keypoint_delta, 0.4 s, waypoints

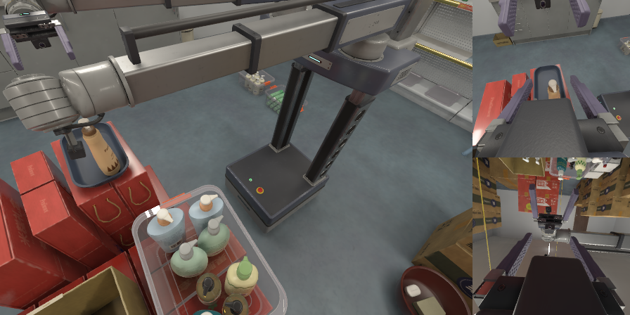R -373 240 441, 57 17 -81, 82 -1 57, 80. L -352 335 408, -45 57 69, 84 0 55, 80. Camera 1473, 5 77 64, 100 -7 0

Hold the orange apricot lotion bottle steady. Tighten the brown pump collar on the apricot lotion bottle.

R500512500500500500500500500 L500510500500500500500500500
